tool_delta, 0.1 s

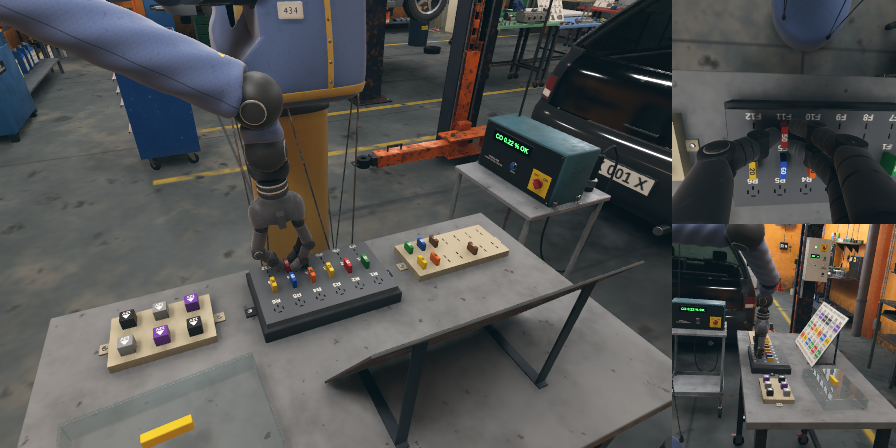R -107 550 650, 6 100 2, 94 -7 34, 9, tips 0 -16 175, 15 15 177, -15 16 177. Base. Camera 620, 0 57 82, 100 0 0

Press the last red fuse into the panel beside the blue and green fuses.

R500501492500500500501t500499500i500500500m500500500 B500500500
